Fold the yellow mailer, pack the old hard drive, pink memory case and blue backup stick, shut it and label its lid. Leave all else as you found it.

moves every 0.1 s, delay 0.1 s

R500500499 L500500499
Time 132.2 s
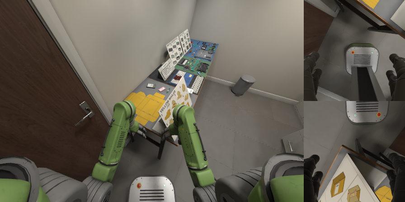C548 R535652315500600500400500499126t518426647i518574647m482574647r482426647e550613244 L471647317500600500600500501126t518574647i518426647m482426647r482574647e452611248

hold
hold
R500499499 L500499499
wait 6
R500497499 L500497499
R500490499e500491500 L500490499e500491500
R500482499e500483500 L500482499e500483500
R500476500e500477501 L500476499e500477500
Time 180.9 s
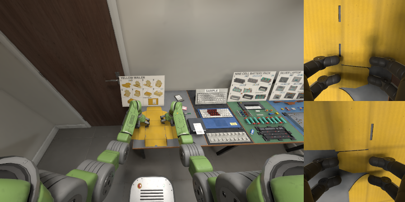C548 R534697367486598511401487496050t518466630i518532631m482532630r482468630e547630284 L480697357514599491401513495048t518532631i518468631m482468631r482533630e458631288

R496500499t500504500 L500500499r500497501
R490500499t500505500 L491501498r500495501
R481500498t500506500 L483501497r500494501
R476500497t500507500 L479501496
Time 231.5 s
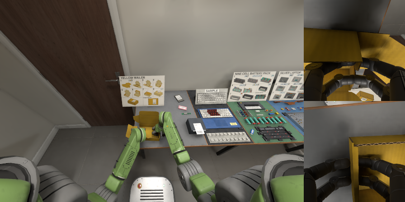C548 R514697339487599501401487505008t518486628i518511628m482511629r482486628e544636265 L473691341487587548401489492000t517508630i518495629m482495629r482505629e450644241

Rr500501500 Li498525483
Rr500501500 Li498525483
R501499500502500500500m500499500 Li498525483
R501497500508500497500 Li498525483
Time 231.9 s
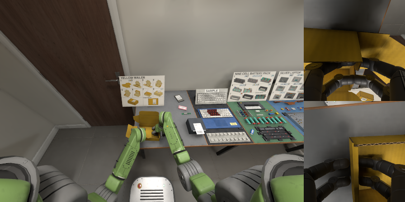C548 R514697339487599501401487505012t518485628i518513628m482513628r482486628e544636265 L473691341487587548401489492000t517508630i518495629m482495629r482505629e450644241

R500494501513501493500i500499499 Li498525483
R500493501516501492500 Li498525483
R500492502516501493500i500499500 Li498525483
R500492502517501494500 Li498525483
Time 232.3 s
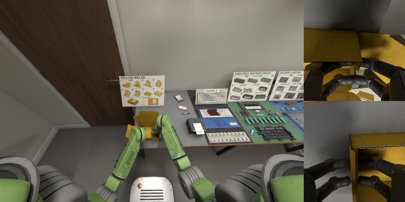C548 R515695340495598517400494504012t518485628i518513627m482513628r482486627e545638258 L473691341487587548401489492000t517508630i518495629m482495629r482505629e450644241

R501492503517501495500 Li498525483
R501492503517500498500 Li498525483
R501492503518500499500i500498500 Li498525483
R501492503518500499500i500498499 Li498525483
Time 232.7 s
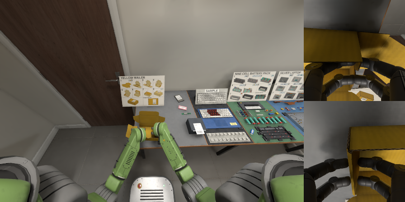C548 R515691343502590544400500505012t518485628i518513628m482512628r482486627e550640246 L473691341487587548401489492000t517508630i518495629m482495629r482505629e450644241

R500492503518499498500 Li498525483
R500491504518498497500 Li498525483
R500492504517496497500 Li497525483
R499494503513493495500 Li497525483
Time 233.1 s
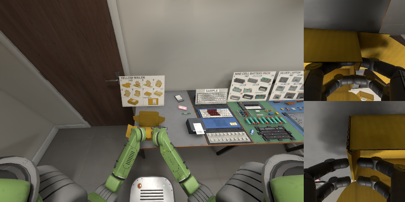C548 R515687345504578563400502504011t518485628i518512628m482512628r482486627e553640240 L473691341487587548401489492000t517508630i518495629m482495629r482505629e450644242

R498497503509491492500 Li497525483
R499500502505490489500 Li497525483
R499501502502490489500 Li497525483
R499501501501494493500i500498500 Li497525483
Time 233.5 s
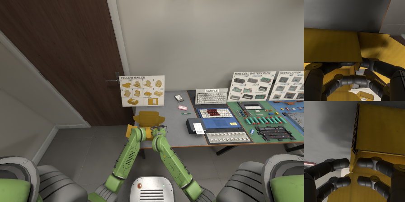C548 R514685347503567574401513493011t518485628i518512627m482512628r482486627e556640237 L473691341487587548401489492000t517508630i518495629m482495629r482505629e450644242

Li497525483
Li497525483
Rt501503503i500503503m500499503r500500503 Li497525483
Rt501504503i500504503m500498503r500501503 Li497525483
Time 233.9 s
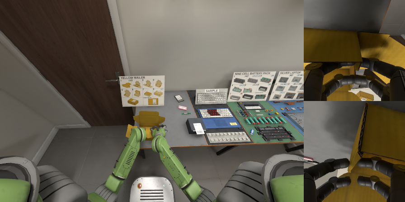C548 R514685347504567574403519487010t518485628i518512628m482512628r482486627e556640237 L473691341487587548401489492000t517508630i518495629m482495629r482505629e450644242

Rm500497502r500502502 Li497525483
Rt500498500m500495500r500504501 Li497525483
Rm500495500r500505500 Li497525483
Rm500495500r500505500 Li497525483
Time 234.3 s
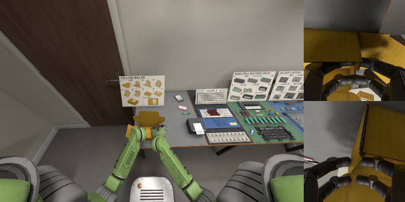C548 R514685347504567574403519488013t519487631i518516630m482509631r482488631e556640237 L473691341487587548401489492000t517508630i518495629m482495629r482505629e450644242

Rm500496500r500505500 Li497525483
Rr500505500 Lt502480480i497525483
Rt500502500i500498499m500498499r500501499 Li496525483
Rt500505498i500494497m500494496r500505496 Li496525483
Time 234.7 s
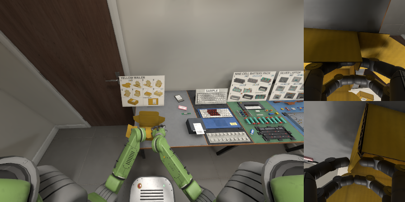C548 R514685347504567574403519488015t519485630i518516630m482506631r482492631e556640237 L473691341487587548401489492000t517508630i518495630m482495629r482505629e450644241

Rt500506497i500491496m500491494r500507494 Li496525483
Rt500503499i500495498m500495497r500505497 Li496525483
Rt500503499m500495497 Li496525483
Ri500498500m500494497r500505498 Li496525483
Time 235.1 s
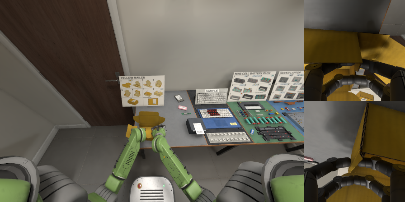C548 R514686347503567574403519488007t519488630i518512629m482504630r482493630e556640237 L473691341487587548401489492000t515508629i518495630m482495629r482505629e450644241

R500501500499500500500t500503499 Li496525483
R500504500r500506498 Li495525482
R500507500499500500500 Li495525482
R500509500498500500500t500504499i500497499m500493497r500507497 Li495525482
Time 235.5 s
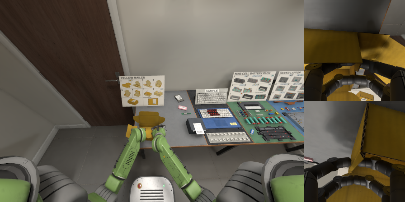C548 R514686347503567574403519487006t519489630i518511629m482504630r482493630e555640237 L473691341487587548401489492000t515508629i518495630m482495629r482505629e450644241

R500509500t500504498i500496498m500492496r500508496 Li495525482
R500511499498500500500t500505498i500495498m500490495r500509496 Li495525482
R500513499t500506497i500494497m500489494r500510495 Li495525482
R500513499i500493496m500488493r500511495 Li494525482
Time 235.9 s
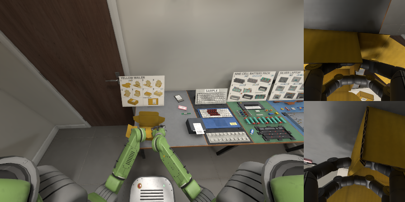C548 R514688348503568573403519487004t519489630i518509628m482504630r482493629e555641239 L473691342487587548401489492000t515508629i518495630m482495629r482505629e449644242

Rt500507496r500511494 Li494525482
Li494525482
Li494525482
Rt500506497i500496497m500490494r500510496 Li494525482
Rt500505498i500498499m500491496r500508497 Li494525482
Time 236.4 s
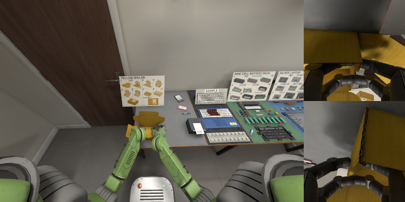C548 R514688348503568573403519487004t519488630i518508628m482504630r482493629e555641239 L473691342487587548401489492000t515508629i518495630m482495629r482505629e449644242

Rt500504499i500499500m500493497r500506498 Li493525482
Li493525481
Rt500503499i500501500m500494498r500505499 Li493526481
Rm500495498 Li493526481
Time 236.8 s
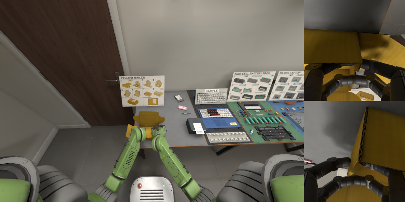C548 R514688348503568573403519487004t519488630i518508628m482504630r482493629e555641239 L473691342487587548401489492000t515508629i518495630m482495629r482505629e449644242

Ri500501500r500504499 Li493526481
Rt500503499 Li493526481
Rr500504500 Li492526481
Li492526481
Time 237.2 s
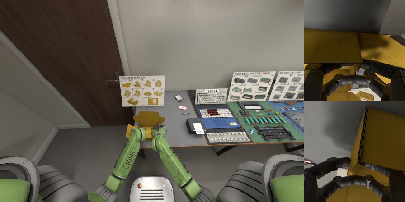C548 R513688348503568573403519487006t519488630i518510628m482504630r482493629e555641239 L473691342487587548401489492000t515508629i518495630m482495629r482505629e450644242

Rr500505500 Li492526481
R501508499t500508496i500493496m500488493r500512495 Li492526481
R500504499t500513492i500486491m500481487r500519489 Li492526481
R500503499t500516490i500482488m500477483r500523485 Li492526481
Rt500516489 Li491526481
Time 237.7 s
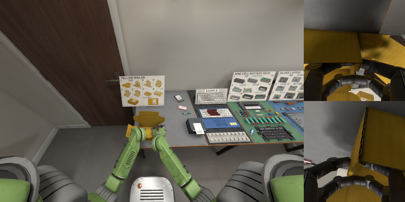C548 R514688347503568573403519487004t519488630i518508628m482504630r482493629e555641239 L473691342487587548401489492000t515508629i518495630m482495629r482505629e449644242

Rt500516489i500482488m500477483 Li491526481
Rr500523484 Li491526481
Li491526480
Lt505480481i491526480
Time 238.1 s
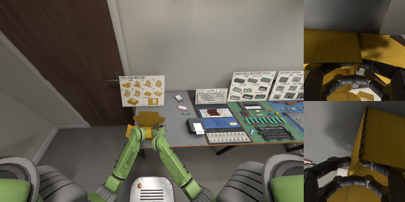C548 R514688347503568573403519487003t519489631i518508628m482503630r482493629e555641238 L473691341487587548401489492000t515508629i518495630m482495629r482505629e449644242

R499504499i500483488m500478484r500523485 Li491526480
R499507499t499512492i500488492m500483488r500518489 Li490526480
R499511499t499509494i500492495m500486492r500514493 Lt505481480i490526480
R500512499t499507495i500495497m500489494r500511495 Li490526479
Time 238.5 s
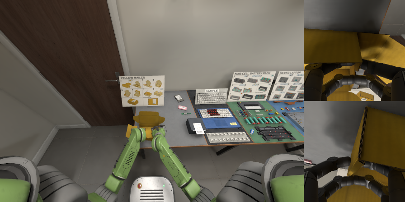C548 R513688348503568573403519487003t519488631i518508628m482503630r482493629e555641239 L472691342487587548401489493000t516508628i518495630m482495629r482505629e449644242

R500512499t500506496i500497498m500491495r500509496 Li490526480
Rt500506497i500498499m500492496r500508497 Lt504480481i490526479
R500512499t500505498i500499500m500493497r500507498 Li490526480
Rm500494497 Li490525481
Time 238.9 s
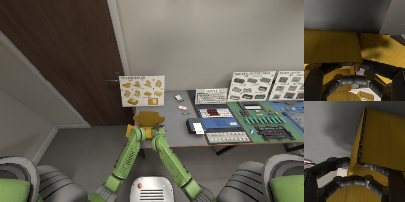C548 R513688348503568573403519487004t519488631i518508628m482504630r482493629e555641239 L473691342487586548401489492000t516508628i518495629m482495629r482505629e449644242

Rt500504498i500501500m500494498r500506499 Li489525481
L500502500i489525481
Ri500501500m500494498r500505499 L500500500i489525480
L500499500i489525480
Rt500504499m500495498 Li489525480
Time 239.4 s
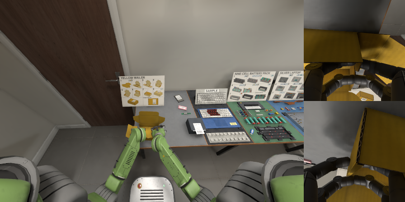C548 R513688348503568573403519487005t519487631i518509628m482504630r482493629e555641239 L473691342487587548401489492000t516508628i518495629m482495629r482505629e449644242

Ri500501501 Li489525480
Rr500505500 L500500500t504480484i493524482m500523482r500476482
L499485496499500500500t502489494i496511494m500511493r500489493
L498465491498500500500t500500501i500501500m500501500r500499500
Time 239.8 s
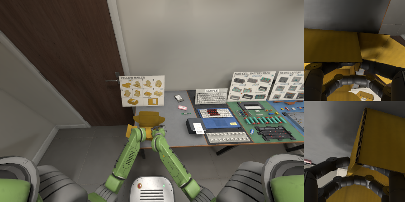C548 R513688347503568573403519487006t519487631i518509629m482504631r482493629e555641238 L473688341487587548401490492000t516508629i518495630m482495629r482505629e449644241

L495465493493501498500t499501501i500500499m500499500r500501500
L492479499487503495500t498501503i500499499m500499500r500501500
L490488503483504492500t498499503i500499498m500498499r500502499
L489491504483504492500t496505508i500496498m500494499r500506499
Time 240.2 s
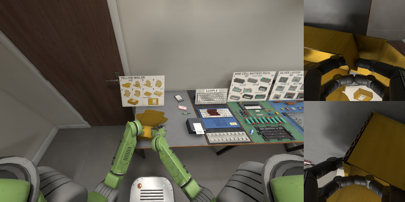C548 R513689347503568573403519487007t519488631i518511630m482504631r482493630e555641239 L470678339494593537400494496003t514510632i518490632m482493630r482507630e451643245

L489492504483504492500t499524513i500486497m500484500r500516500
L490492504483504492500t502536512i500480496m500479501r500520501
L490492504483504492500t505533506i500479497m500481501r500519501
L490492503483504493500t504514502i500489501m500488501
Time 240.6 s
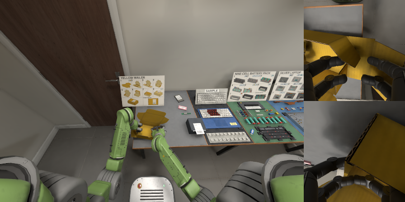C548 R513689347503568573403519487008t519488631i518512630m482504631r482493630e555641238 L467675339507599513400507502049t514538646i518474629m482477630r482524630e453640258

L494495502489503495500t504519500i500497501
L498498501t502509500
Li500502501
Lt501501500
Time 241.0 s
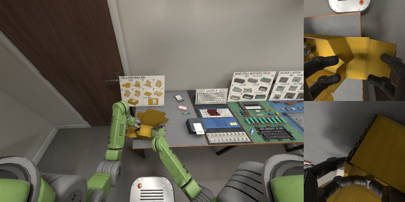C548 R513689347503568573403519487008t519488631i518512630m482504631r482493630e555641238 L465673339514599500401514504074t518557647i518467630m482468631r482532631e452636267

Lt500501500
Lt501500500
Lt500499500
hold
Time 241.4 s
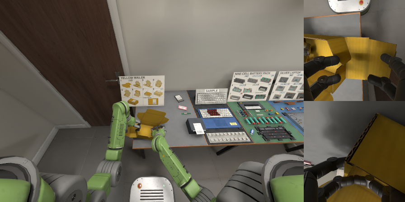C548 R513689347503568573403519487008t519488631i518512630m482504631r482493630e555641238 L465673339513599500401513504073t519557646i518468631m482468631r482532631e452636267

hold
Lt500499500
hold
Lt500501501i500503499m500503499r500497499
Lt500492503i500517494m500516494r500483494
Lt500509500i500499500m500499500r500500501
Rt500503499i500497498 Lt500505499r500505502
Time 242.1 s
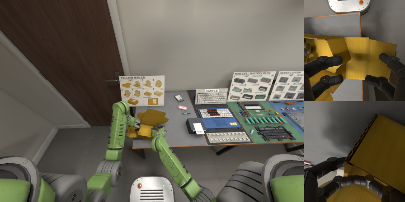C548 R513689347503568573403519487008t519488631i518512630m482504631r482493630e555641238 L465673339513599500401513504060t519552648i518476628m482476628r482524628e452636267

Lt500503498i500491503
hold
hold
hold
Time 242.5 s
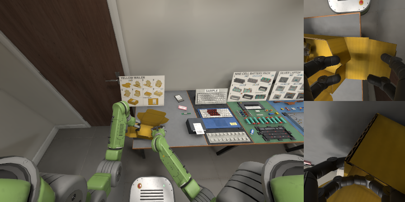C548 R513689347503568573403519487008t519488631i518512630m482504631r482493630e555641238 L465673339513599500401513504073t519557647i518468631m482468630r482532631e452636267

Lt500501501i500506498m500506498r500495498
Lt500489503i500519492m500519493r500481492
Lt500472501i500529485m500529485r500471485
Lt500467498i500526486m500526486r500474486
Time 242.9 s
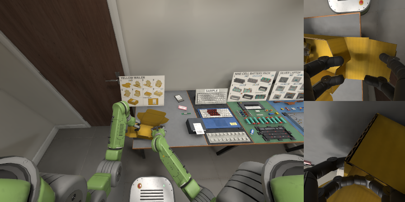C548 R513689347503568573403519487008t519488631i518512630m482504631r482493630e555641238 L465673339513599500401513504043t519544649i518485624m482485624r482515624e452636267

Lt500475495i500513494m500513494r500486494
Lt500531498i500474512m500475512r500525512
Lt500534500
Lt500524499
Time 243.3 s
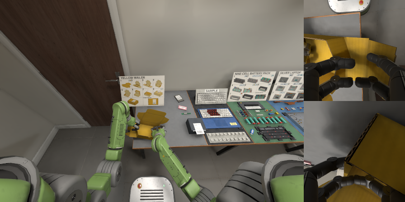C548 R513689347503568573403519487008t519488631i518512630m482504631r482493630e555641238 L465673339513599500401513504041t519543648i518485625m482484626r482516626e452636267

Lt500506499
hold
Lt500503500
hold
